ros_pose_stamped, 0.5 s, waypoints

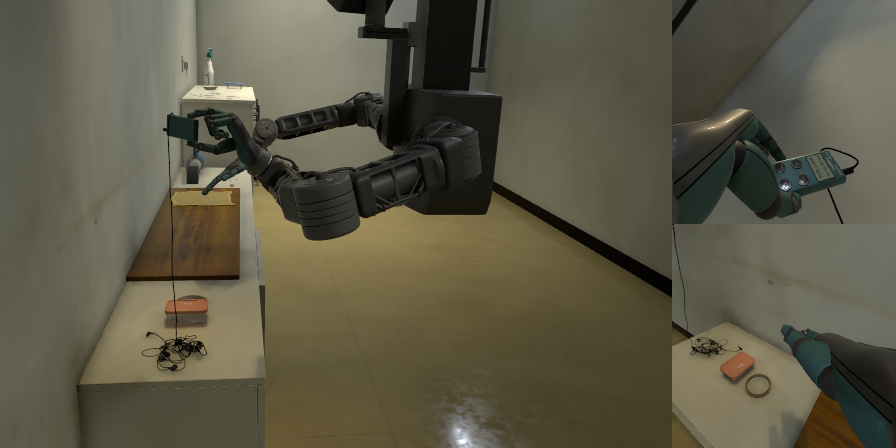R 452 -382 277, -13 42 -90, 96 29 0, 29, tips 55 104 74, 27 144 96, 4 154 102, -18 145 97. L 551 88 533, 98 17 5, 5 2 -100, 25, tips 14 -20 124, 14 -75 125, 6 -45 63, -10 -43 55. Base. Camera 452 1412 715, -15 -95 -28, -99 15 4
right_pose: {position: {x: 0.4521, y: -0.3822, z: 0.2771}, orientation: {x: -0.579, y: -0.784, z: -0.134, w: 0.179}}
right_gripper: {position: 0.0295}
right_thumb: {thumb_x: 0.0553, thumb_y: 0.1041, thumb_z: 0.0742}
right_index: {index_x: 0.0269, index_y: 0.1436, index_z: 0.0964}
right_middle: {middle_x: 0.0041, middle_y: 0.1536, middle_z: 0.1021}
right_ring: {ring_x: -0.0180, ring_y: 0.1446, ring_z: 0.0972}
left_pose: {position: {x: 0.5507, y: 0.0876, z: 0.5326}, orientation: {x: -0.525, y: 0.447, z: -0.465, w: 0.555}}
left_gripper: {position: 0.0247}
left_thumb: {thumb_x: 0.0142, thumb_y: -0.0200, thumb_z: 0.1242}
left_index: {index_x: 0.0144, index_y: -0.0747, index_z: 0.1254}
left_middle: {middle_x: 0.0063, middle_y: -0.0448, middle_z: 0.0630}
left_ring: {ring_x: -0.0099, ring_y: -0.0429, ring_z: 0.0552}
base: {forward: 0.0000, left: 0.0000, turn_left: 0.000}

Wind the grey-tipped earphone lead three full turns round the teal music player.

right_pose: {position: {x: 0.4522, y: -0.3829, z: 0.2773}, orientation: {x: -0.579, y: -0.784, z: -0.134, w: 0.179}}
right_gripper: {position: 0.0291}
right_thumb: {thumb_x: 0.0553, thumb_y: 0.1042, thumb_z: 0.0741}
right_index: {index_x: 0.0268, index_y: 0.1432, index_z: 0.0973}
right_middle: {middle_x: 0.0044, middle_y: 0.1534, middle_z: 0.1019}
right_ring: {ring_x: -0.0179, ring_y: 0.1446, ring_z: 0.0971}
left_pose: {position: {x: 0.5568, y: 0.0711, z: 0.5129}, orientation: {x: -0.354, y: 0.290, z: -0.311, w: 0.833}}
left_gripper: {position: 0.0097}
left_thumb: {thumb_x: 0.0162, thumb_y: -0.0460, thumb_z: 0.1173}
left_index: {index_x: 0.0184, index_y: -0.0471, index_z: 0.1177}
left_middle: {middle_x: 0.0063, middle_y: -0.0449, middle_z: 0.0631}
left_ring: {ring_x: -0.0099, ring_y: -0.0421, ring_z: 0.0558}
base: {forward: 0.0000, left: 0.0001, turn_left: 0.000}
